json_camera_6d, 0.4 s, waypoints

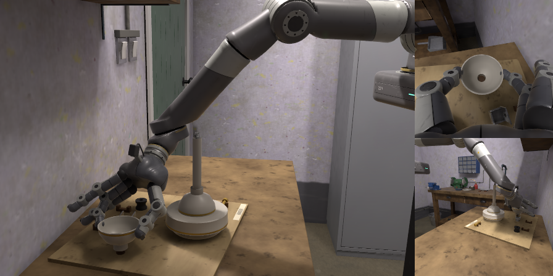R -191 188 927, -34 76 -55, -91 -12 40, 82, tips 0 -57 176, 30 111 168, 0 47 178, -30 111 168. Camera 482, 1 -97 -24
{"arm": {"position": [-0.191, 0.188, 0.927], "rotation": [-0.239, -0.640, -0.731, -0.909, -0.118, 0.400], "gripper": 0.082, "thumb": [0.000, -0.057, 0.176], "index": [0.030, 0.111, 0.168], "middle": [0.000, 0.047, 0.178], "ring": [-0.030, 0.111, 0.168]}}

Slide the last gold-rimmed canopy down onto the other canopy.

{"arm": {"position": [-0.185, 0.121, 0.920], "rotation": [-0.262, -0.633, -0.729, -0.891, -0.130, 0.434], "gripper": 0.067, "thumb": [0.000, -0.045, 0.175], "index": [0.030, 0.099, 0.175], "middle": [0.000, 0.028, 0.175], "ring": [-0.030, 0.100, 0.174]}}
